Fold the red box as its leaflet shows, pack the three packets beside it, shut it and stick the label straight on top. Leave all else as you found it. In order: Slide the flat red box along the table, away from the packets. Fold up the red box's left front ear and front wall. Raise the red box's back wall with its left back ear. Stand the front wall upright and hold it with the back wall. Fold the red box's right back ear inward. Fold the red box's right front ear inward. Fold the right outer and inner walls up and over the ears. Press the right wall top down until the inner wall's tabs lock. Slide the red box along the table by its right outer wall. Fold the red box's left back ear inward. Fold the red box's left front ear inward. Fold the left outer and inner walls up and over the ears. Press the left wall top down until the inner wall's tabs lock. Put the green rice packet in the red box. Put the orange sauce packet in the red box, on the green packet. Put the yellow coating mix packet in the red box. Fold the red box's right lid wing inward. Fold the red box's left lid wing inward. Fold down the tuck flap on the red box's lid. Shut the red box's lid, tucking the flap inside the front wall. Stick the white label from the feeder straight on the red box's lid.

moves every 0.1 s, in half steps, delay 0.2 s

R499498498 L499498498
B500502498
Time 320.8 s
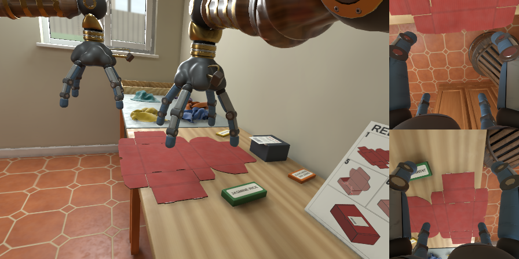C519 R505545387500600500412500548195t500390679i609500679m500609679r391500679e529479286 L421542435500600500588500453195t500610679i610500679m500390679r390500679e321478405

B500508494
B501515487
B502523480
B502531474
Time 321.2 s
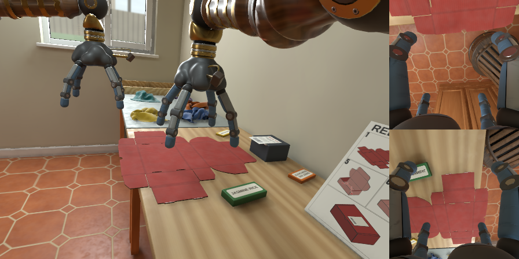C519 R505545386500600500413500549195t500390679i609500679m500609679r391500679e526479285 L421542436500600500587500451195t500610679i610500679m500390679r390500679e320478408

B503538469
B504543464
B504548459
B504553455
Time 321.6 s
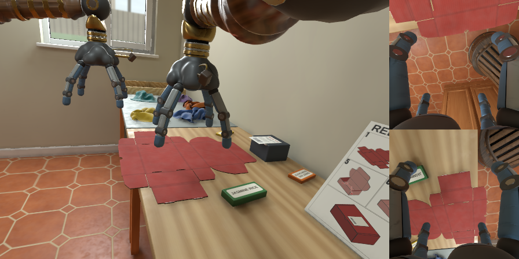C519 R499545385500600500419500559195t500390679i609500679m500609679r391500679e512479282 L421542443500600500581500441195t500610679i610500679m500390679r390500679e318478423

B505557452
B506560449
B506563446
B507565445
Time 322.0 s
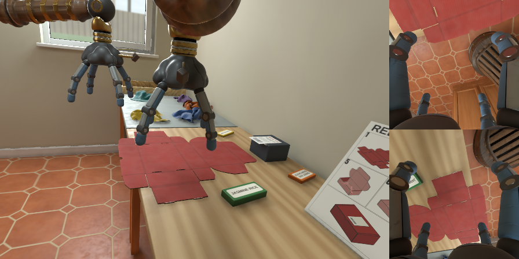C519 R492545383500600500427500569195t500390679i609500679m500609679r391500679e488479279 L423542451500600500573500431195t500610679i610500679m500390679r390500679e319478448

L497500500 B507565445
B506565445
B506563446
B506561448
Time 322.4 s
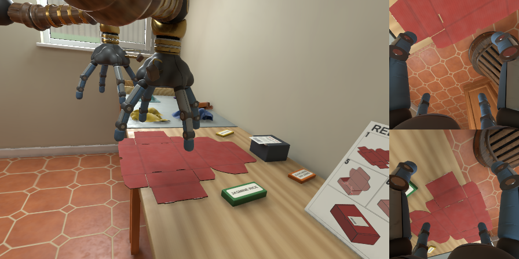C519 R481545382500600500442500581195t500390679i609500679m500609679r391500679e461479280 L426542463500600500558500419195t500610679i610500679m500390679r390500679e323478475

B506558450
B505555453
B504550458
B503545462
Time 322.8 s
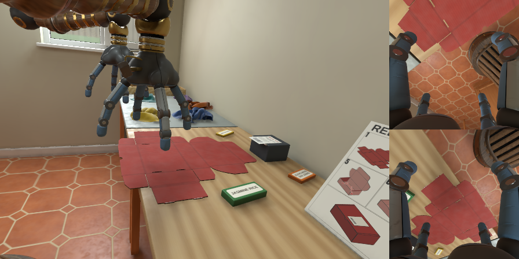C519 R474545383500600500453500588195t500390679i609500679m500609679r391500679e438479285 L431542470500600500547500412195t500610679i610500679m500390679r390500679e331478500

B503539467
B503532472
B502525478
B501518485
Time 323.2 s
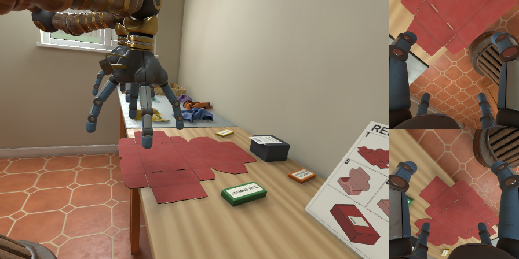C519 R468545384500600500464500593195t500390679i609500679m500609679r391500679e422479291 L435542476500600500536500407195t500610679i610500679m500390679r390500679e338478515

B500511491
hold
hold
hold
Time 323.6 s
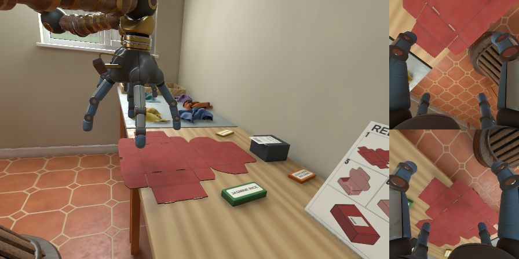C519 R467545385500600500466500594195t500390679i609500679m500609679r391500679e417479292 L436542477500600500534500406195t500610679i610500679m500390679r390500679e341478520

hold
hold
hold
Lt500497501i498500501m500501501r502500501
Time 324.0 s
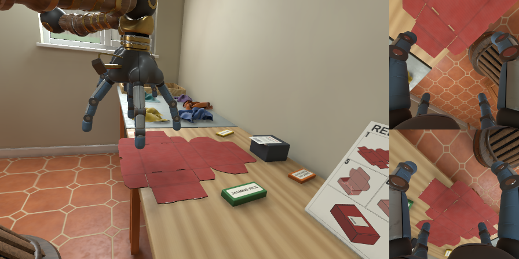C519 R467545384500600500466500594195t500390679i609500679m500609679r391500679e417479292 L436542476500600500534500406195t500610679i610500679m500390679r390500679e341478519

Lt500471510i491499504m500509504r509499504
Lt500432512i465497511m500535511r535498511
Lt500399498i439496511m499562511r561497511
Lt500393474i439496508m499562507r561497508
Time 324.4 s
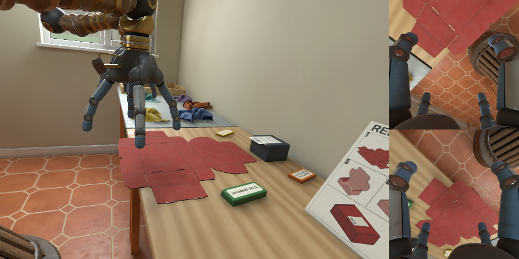C519 R467545384500600500466500594195t500390679i609500679m500609679r391500679e417479292 L436542476500600500534500406139t500566691i592498686m500407686r408499686e341478519

Li450497501m499552500r550498501
Lt500465481m500528498
Lt500491494i490499499m500509499r509500499
Lt500500501i491501494m500505495r509501494
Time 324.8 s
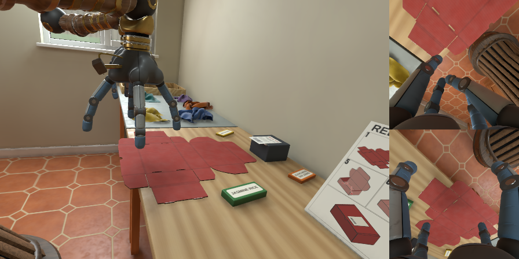C519 R467545384500600500466500594195t500390679i609500679m500609679r391500679e417479292 L436542476500600500534500406000t500477665i535495690m499466689r465496690e341478519

Lt500505503i494503478m501506479r506502478
Lt500519512i497505455m501502455r507503456
Lt500524515i506504449m501495449r497503448
Li511503464m501498459r489502464
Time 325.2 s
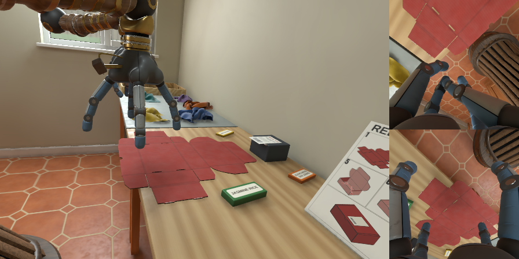C519 R467545384500600500466500594195t500390679i609500679m500609679r391500679e417479292 L436542476500600500534500406000t500472660i523498659m499463669r478499659e341478519

Lt500517511i505501483m500503474
Lt500505502i505500496m500498493r494500495
Li503500498r497500499
R507490505503500499500t500504500i496500500m500496500r504500500 L505494504503508497500t500502501i503500499
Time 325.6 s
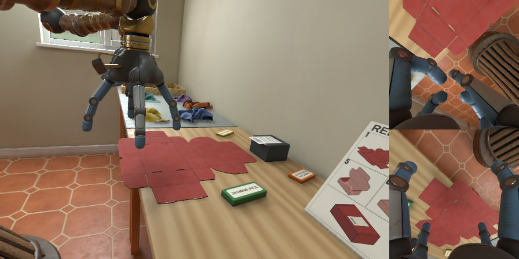C519 R467545384500600500466500594195t500390679i609500679m500609679r391500679e417479292 L436542476500600500534500406012t500498678i532500633m500467633r467500633e341478519

R532468524511500498500t500509500i491500500m500491500r509500500 L528478518508528490500r499500500
R556448541518500496500t500512500i488500500m500488500r511500500 L547462534512546485500
R566440549521498495500t500510500i489500500m500489500r511500500 L557456542515554482500e533440550
R567438549521498495500t500507500i489500500m500489500r511500500 L557456542516554480500e526438552
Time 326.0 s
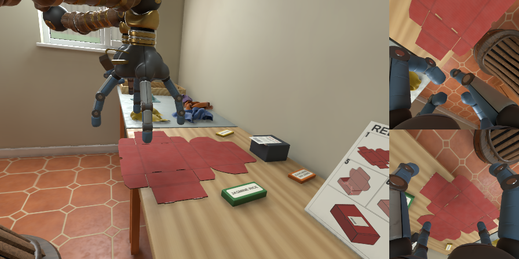C519 R474539389501600507466494594182t500399679i601500679m500601679r399500679e421478294 L442538480507600505515504401015t500500679i534500632m500466632r466500632e344473524

R566438547521500495500t500505500i489500500m500489500r511500500 L556456539516554480500e518442545
R564436548524500493500t500505500i489500500m500489500r511500500 L554456540516554480500e511444540
R562438547524500493500t500506500i489500500m500489500r511500500 L554456540516554480500e507442541
R562440545522500493500t500507500i489500500m500489500r511500500 L554456540516554480500e504444537
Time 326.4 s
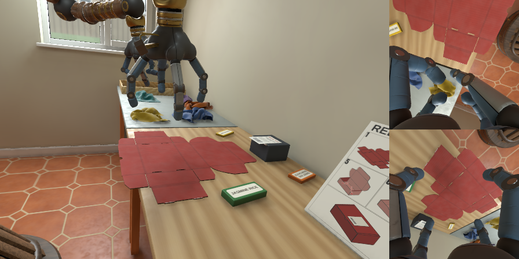C519 R489525401504597523464480591160t500407679i588500679m500588679r412500679e429474299 L456528490524596511475517405015t500500679i534500632m500466632r466500632e348459535

R559446542521498495500t500508500i489500500m500489500r511500500 L554458538513552481500e501448534
R557460537518500496500t500509500i489500500m500489500r511500500 L552468540512548483500e500452530
R556490528515500495500t500509500i496500500m500496500r504500500 L552490540512542485500e503466520
R554522521510500495500t500509500i495500500m500495500r505500500 L550518539508532488500e508484507
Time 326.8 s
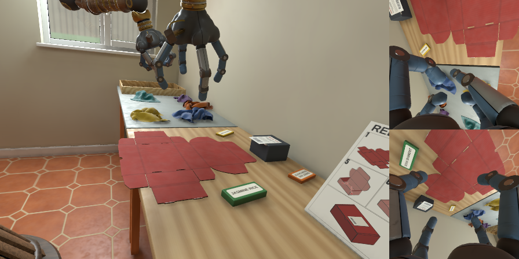C519 R503514411507593537463468587138t500417679i575500679m500575679r425500679e436469303 L469520498540591508443532424015t500500679i534500632m500466632r466500632e349447543

R547552510t500509500 L543554534503516492500e514510490
R538562501t500498500 L532568528501504496500e517522481
R518540498503500499500t500507499i485500498m500485498r516500498 L514544514501500498500
Rt500502500i499500500m500499500r501500500
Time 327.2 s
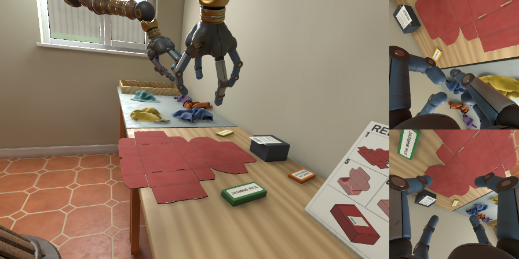C519 R514523415508591541462465586125t500426679i571500679m500571679r429500679e439469308 L479529506546589505434538436015t500500679i534500632m500466632r466500632e352447542

R494500494501502498500t500504500
R495498496t500502500
hold
hold
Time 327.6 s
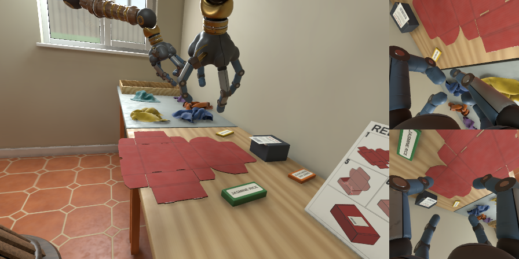C519 R514524415509591542462464586120t500429679i569500679m500569679r431500679e438469308 L479531507547588505434539435015t500500679i534500632m500466632r466500632e351447542

hold
R499500497
L499498496
hold
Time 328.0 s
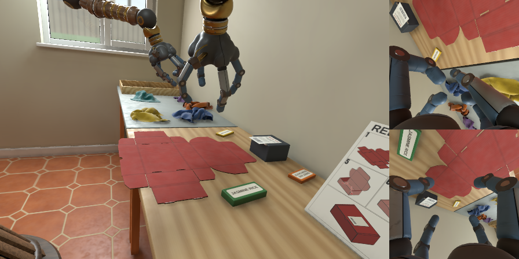C519 R515525415509591541463464586119t500430679i569500679m500569679r431500679e438469308 L480531507547588505434539435015t500500679i534500632m500466632r466500632e351448542

R497498497
hold
hold
R498502499 L498502499
R498510499e507508505 L498510499e505512498
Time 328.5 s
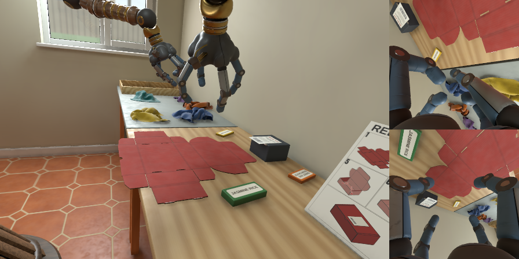C519 R515525414509591541463464586119t500430679i569500679m500569679r431500679e438469308 L480531506547588505434539435015t500500679i534500632m500466632r466500632e352448541

R496520499e507520505 L496520499e505524498
R499530497e505532504 L496530499e505534498
R499540497e504538506 L499540497e506540496
R498550499e502542507 L499550497e506546494
